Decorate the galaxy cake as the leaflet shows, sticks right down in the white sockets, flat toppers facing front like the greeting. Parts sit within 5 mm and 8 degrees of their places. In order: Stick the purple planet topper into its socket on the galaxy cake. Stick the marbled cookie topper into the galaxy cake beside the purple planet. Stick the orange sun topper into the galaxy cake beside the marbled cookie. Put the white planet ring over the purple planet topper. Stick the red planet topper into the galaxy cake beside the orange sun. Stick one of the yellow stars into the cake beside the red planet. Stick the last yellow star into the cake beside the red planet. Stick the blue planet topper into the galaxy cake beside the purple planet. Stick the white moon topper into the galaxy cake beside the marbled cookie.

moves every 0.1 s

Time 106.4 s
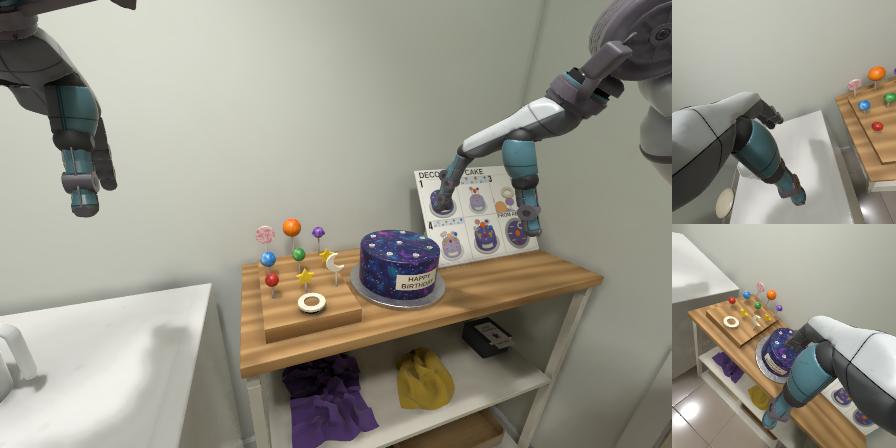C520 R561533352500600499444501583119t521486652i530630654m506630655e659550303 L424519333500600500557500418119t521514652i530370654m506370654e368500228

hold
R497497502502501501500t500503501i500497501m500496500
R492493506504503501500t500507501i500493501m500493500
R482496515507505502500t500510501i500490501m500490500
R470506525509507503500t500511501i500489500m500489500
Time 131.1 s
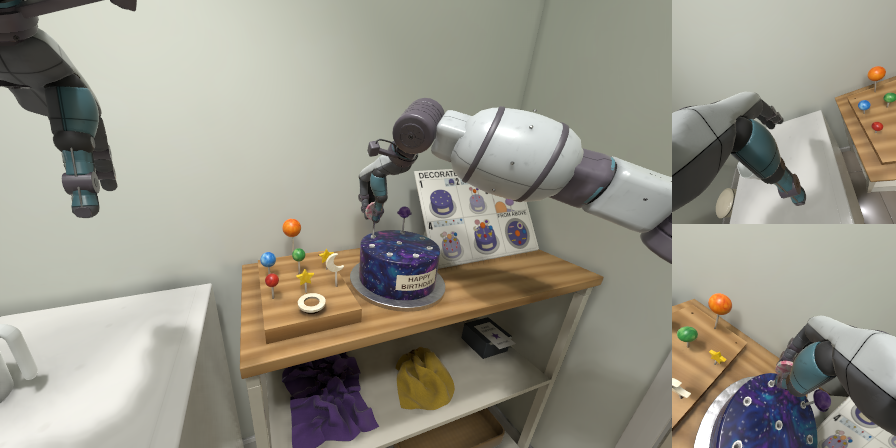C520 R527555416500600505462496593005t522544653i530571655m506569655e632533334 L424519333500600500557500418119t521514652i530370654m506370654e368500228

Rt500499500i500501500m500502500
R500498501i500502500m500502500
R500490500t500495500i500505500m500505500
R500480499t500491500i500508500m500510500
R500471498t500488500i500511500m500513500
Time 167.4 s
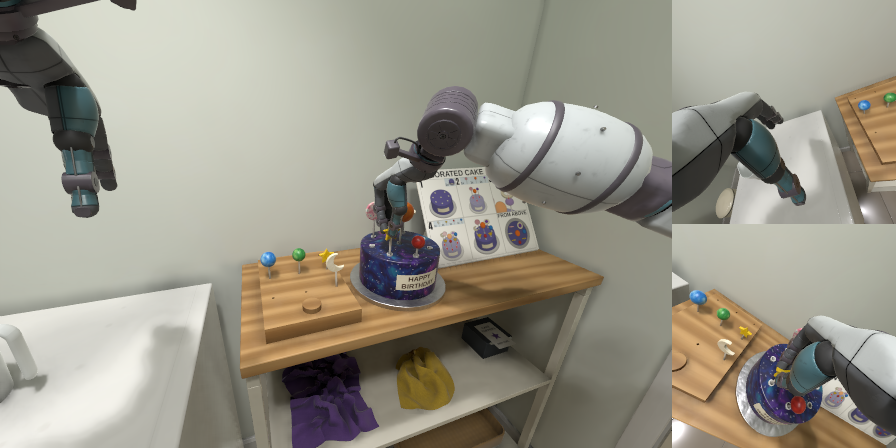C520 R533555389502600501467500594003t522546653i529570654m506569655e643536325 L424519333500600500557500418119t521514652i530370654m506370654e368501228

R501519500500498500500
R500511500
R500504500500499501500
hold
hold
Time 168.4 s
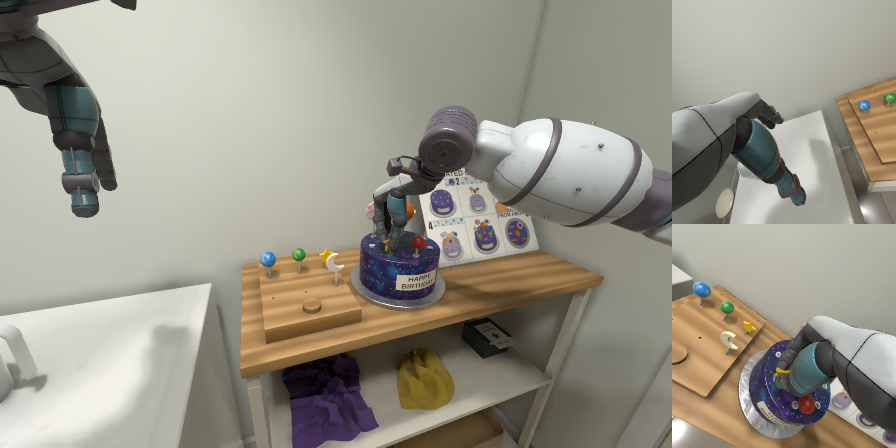C520 R533561389501600501464500593006t522544653i529571655m506570655e644538323 L424519333500600500557500418119t521514652i530370654m506370654e368501228

Rt500499500i500501500m500502500
R500498500i500501500
R500489500t500495500i500505500m500505500
R497479501t500492500i500509500m500509500
R485475508499501502500t500491500i500510500m500510500
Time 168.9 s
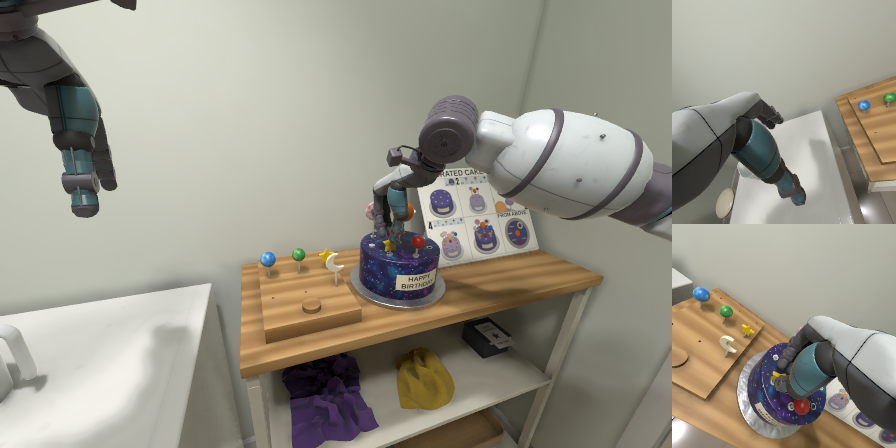C520 R532556390501600501464500593018t521538653i529577655m506577655e643537324 L424519333500600500557500418119t521514652i530370654m506370654e368501228

R470479516498501505500e477487522
R457489523497501507500
R451500527497502507500
R451513527497502507500
R454524525498502507500
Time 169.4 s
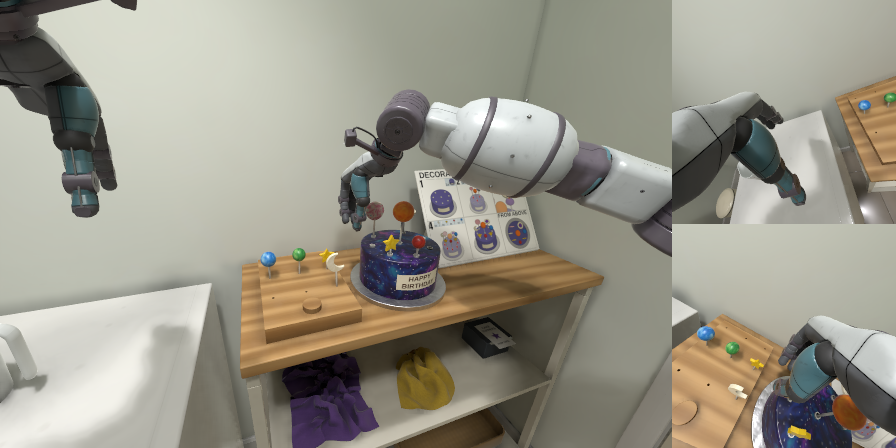C520 R510554401490599495467501594028t521534653i529582655m506582655e629529336 L424519333500600500557500418119t521514652i530370654m506370654e368501228

R460533521498502507500
R466535517499501507500
R477531511499501506500
R488524505500501505500e498510503
R496513501
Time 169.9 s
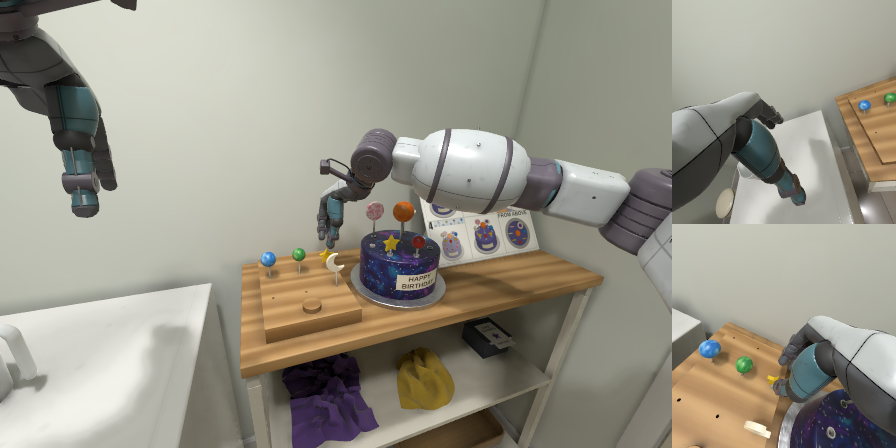C520 R497569407481598493469501595028t521534653i529582655m506582655e621530342 L424519333500600500557500418119t521514652i530370654m506370654e368501228

hold
hold
R500501499500500500500
R500501500
hold
R500501500t500503500i500498500m500497500
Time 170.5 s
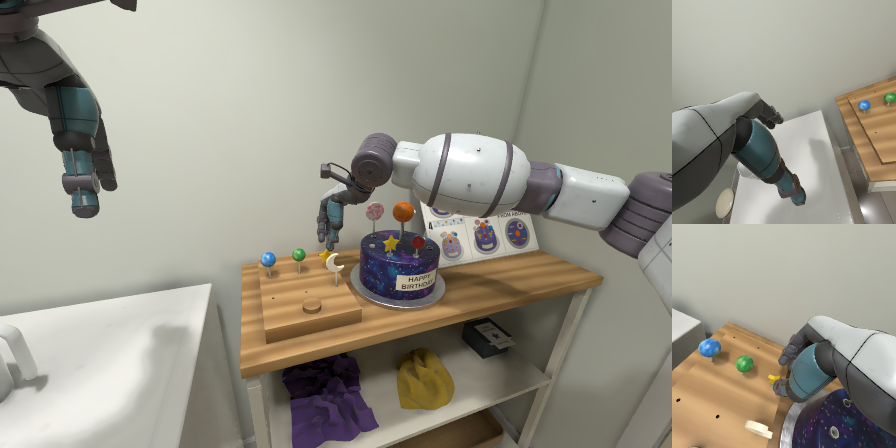C520 R497569407481598493469500595028t521534653i529582655m506582655e621532342 L424519333500600500557500418119t521514652i530370654m506370654e368501228

R499505499t500505500i500495500m500495500
R498511499t500503500i500499500m500499500
R497517499t500507499i500496499m500498499
R496519499t500501500i500498500
R497517499t500503499i500497499m500497499
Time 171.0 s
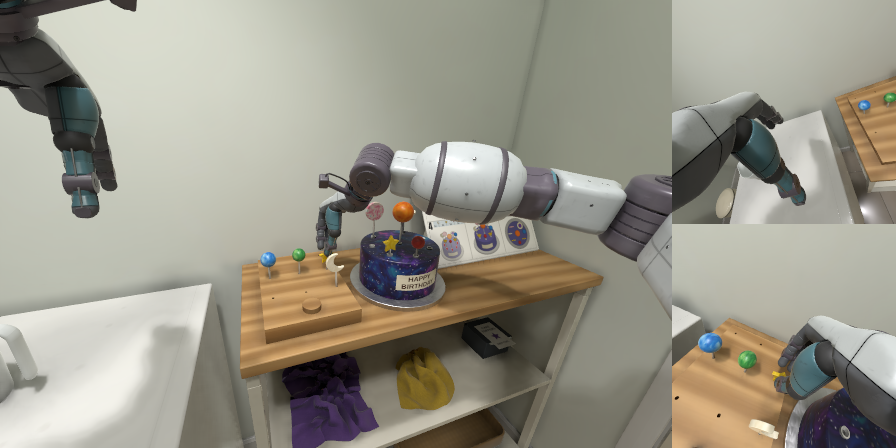C520 R496575407481598493469501595017t522540653i529578654m506578654e621533342 L424519333500600500557500418119t521514652i530370654m506370654e368501228

R498512499t500499500i500501500m500499500
R499506499t500499500i501500500
hold
hold
Rt500501500m500499500
Rt500504500i500497500m500496500
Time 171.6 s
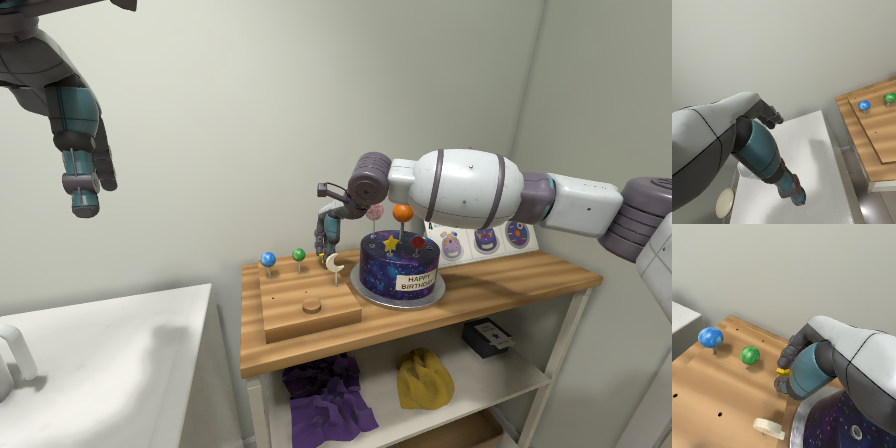C520 R495578407481598493469500595017t522540653i530577654m506577654e621533342 L424519333500600500557500418119t521514652i530370654m506370654e368501228

Ri499496500
Rt500504500m500496500
Rt500503500i500496500m500495500
Rt500503500i500496500
Rt500503500i500496500m500495500
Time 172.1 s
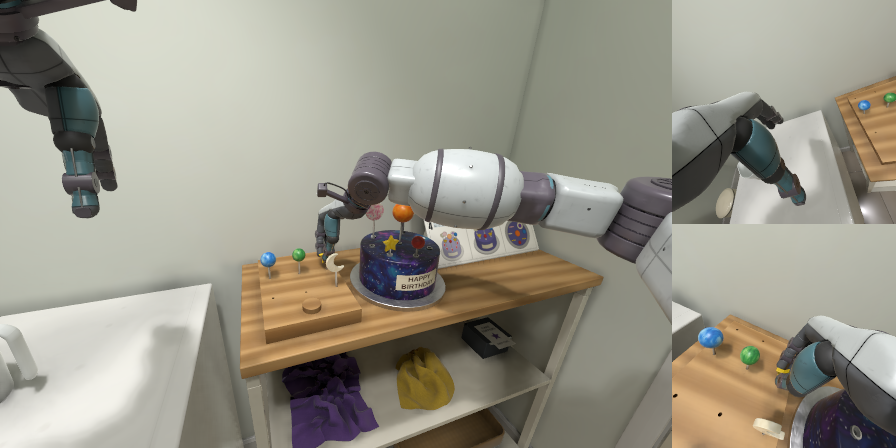C520 R495578407481598493469500595006t522544653i530572655m506570654e621533342 L424519333500600500557500418119t521514652i530370654m506370654e368501228

Rt500499500i500495500m500495500
Rt500503499i500498499m500499499
Rt500508497i500497498
R500499500t501513496i500496497m500499498
R500490500i500495498
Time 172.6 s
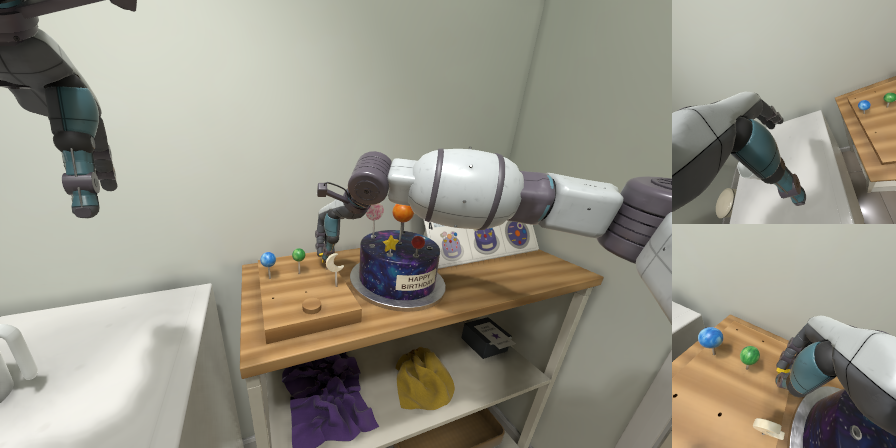C520 R495578407481598493469500595004t522546652i530571654m506570654e621533342 L424519333500600500557500418119t521514652i530370654m506370654e368501228

R500480500t501510497m500496498
R499468500e497493501
R500461499i499494498e495493502
R504453497
R511449494
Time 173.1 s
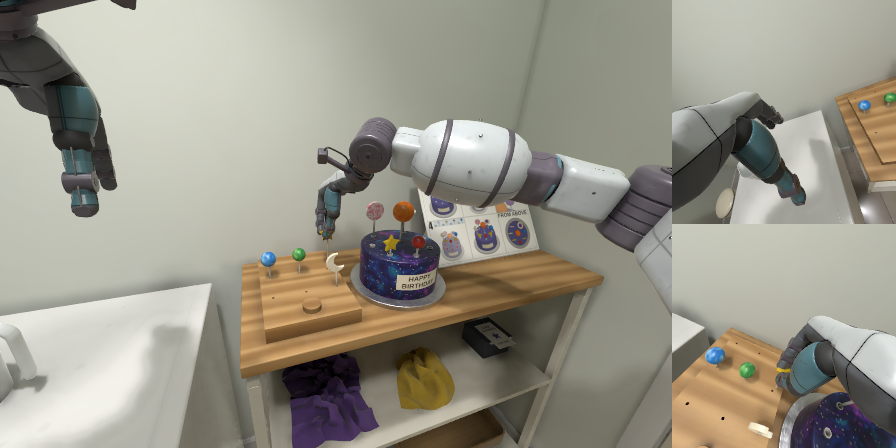C520 R496560406481598493469500595003t522546652i529571654m506570654e620529342 L424519333500600500557500418119t521514652i530370654m506370654e368501228

R524455485
R536464477
R544472473
R546475474499500499500
R548476478
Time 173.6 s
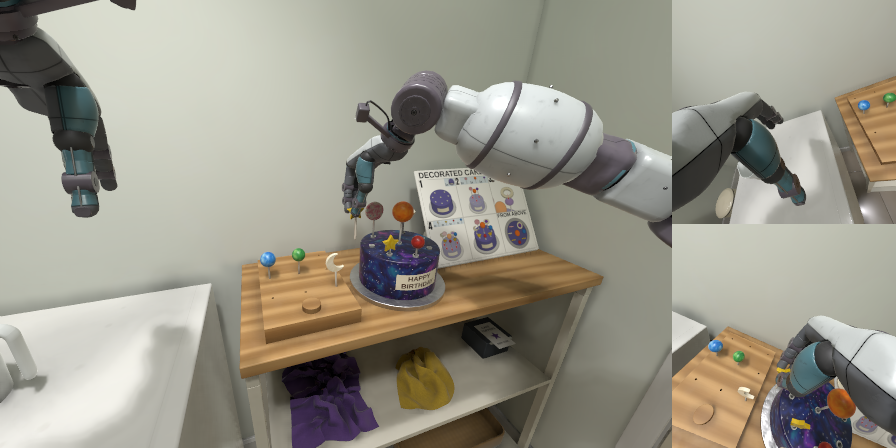C520 R515543395481598494469500595003t522546652i529571654m506570654e632529333 L424519333500600500557500418119t522514652i530370654m506370654e368501228

R549476483
R551475491
R553475498
R553475506
R552478511
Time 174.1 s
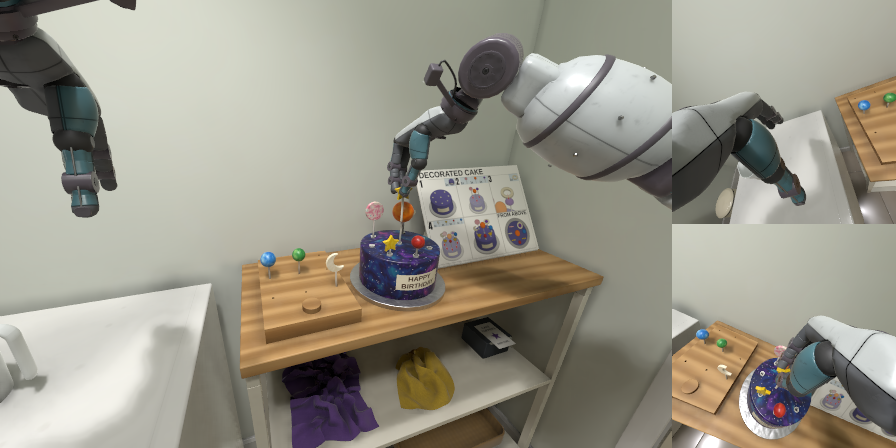C520 R540530393481598493469501595003t522546652i529571654m506570654e644534323 L424519333500600500557500418119t521514652i530370654m506370654e368501228

R550485514
R547496515
R536513512500501499500
R522528507
R509538503
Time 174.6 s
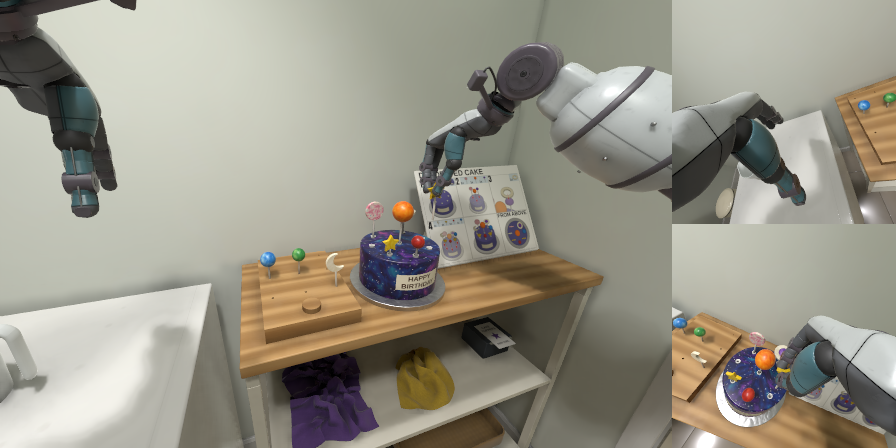C520 R558535398481598493470501595003t522546652i529571654m506570654e651541316 L424519333500600500557500418119t521514652i530370654m506370654e368501228

R503539501
R500533500
R500523500
R500512500e504501494 Le500500500
hold
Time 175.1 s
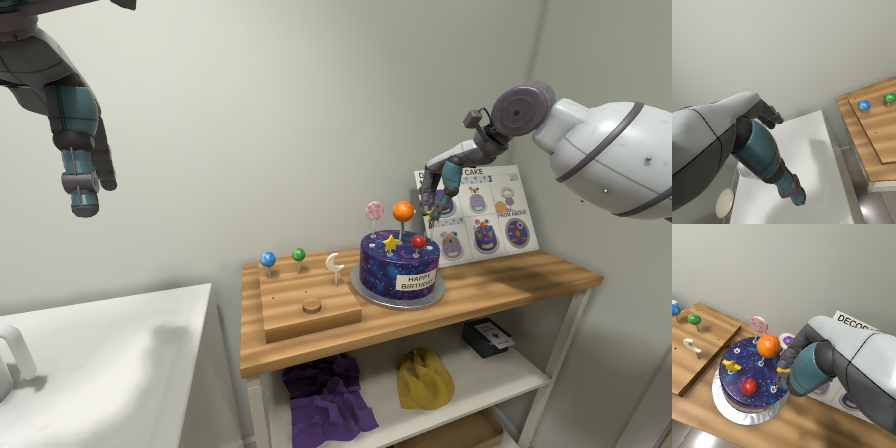C520 R559547398481598493470501595003t522546652i529571654m506570654e654546311 L424519333500600500557500418119t521514652i530370654m506370654e368501228

hold
hold
R500500500
R500502500501500501500
R500504499502499501500
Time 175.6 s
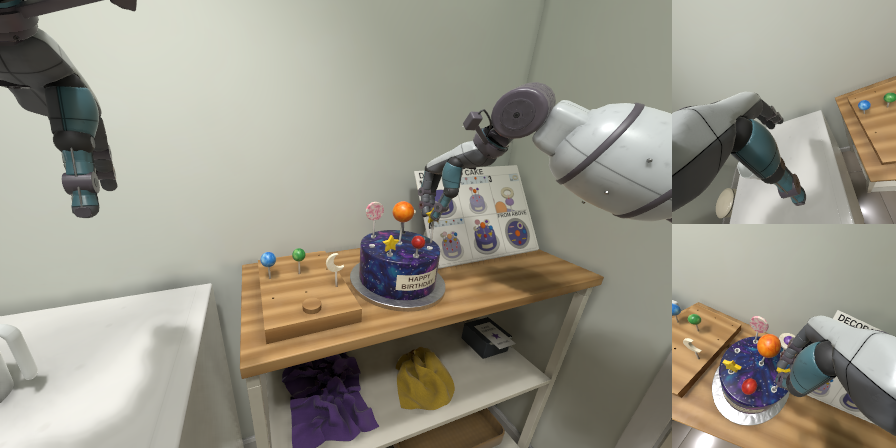C520 R559548398481598494470500595003t522546652i529571654m506570654e655546311 L424519333500600500557500418119t521514652i530370654m506370654e368501228

R500506499503499502500
R501508499
R501509499501499501500
R500511499
R500515500500498500500
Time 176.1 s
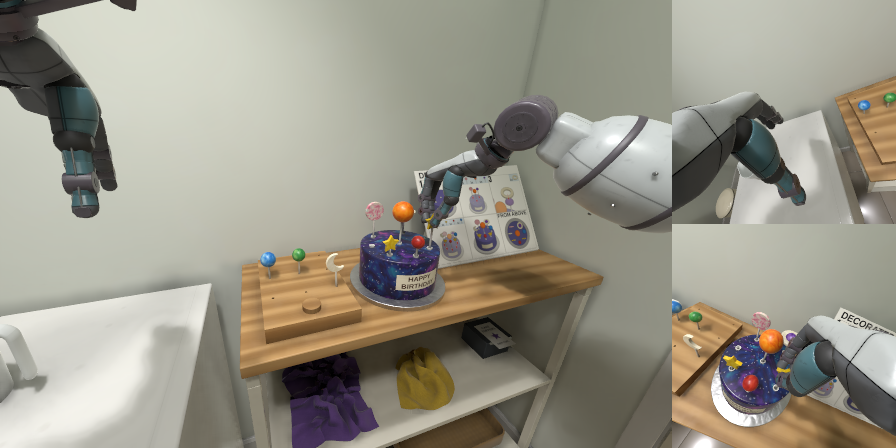C520 R559552397479598496468497595003t522546652i529571654m506570654e657549308 L424519333500600500557500418119t521514652i530370654m506370654e368501228

R500520501500497500500
R500521500500497500500
R500520500500497500500
R501514500
R500507500t500508498
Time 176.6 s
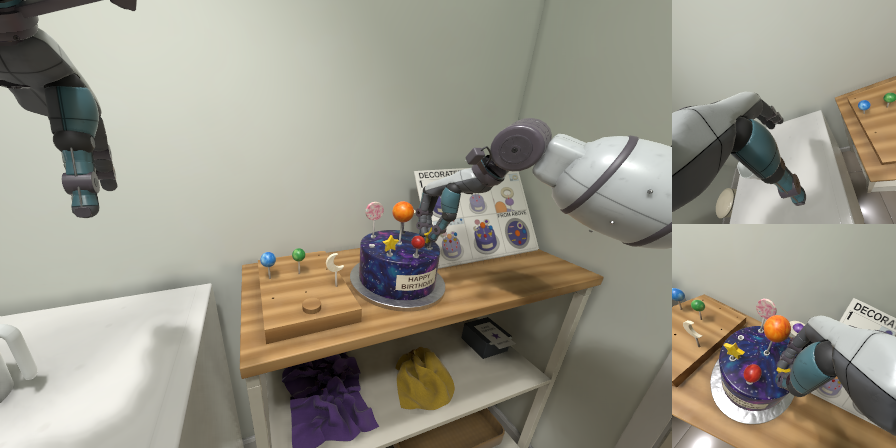C520 R559561398480598495464498593003t522546652i529571654m506570654e658551305 L424519333500600500557500418119t521514652i530370654m506370654e368501228

hold
hold
R500500500
Rt500507498i500495499m500497499
R500501500t500502500i500498500m500499500
Rt500499500i500501500m500501500
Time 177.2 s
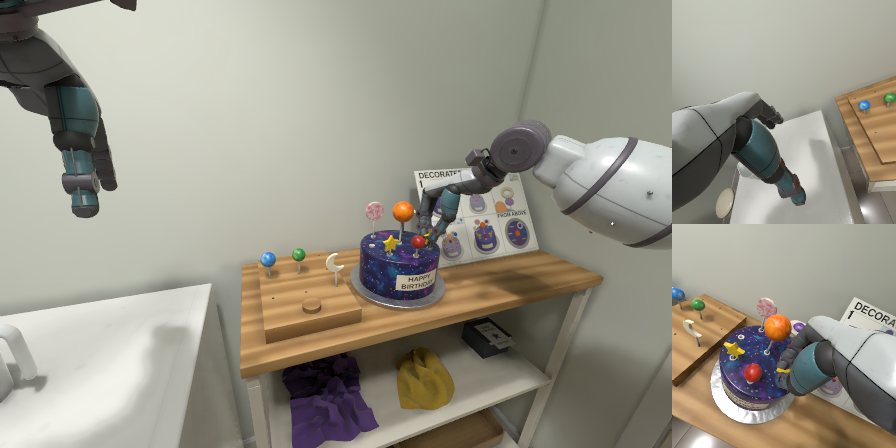C520 R559561398480598495464498593005t521545653i529571655m506570654e658551305 L424519333500600500557500418119t521514652i530370654m506370654e368501228

R500502500
Rt500499499i500501499m500501499
Ri500501500m500501500
R500498500t500497500i500503500m500503500
R502490500t500493500i500507500m500508500
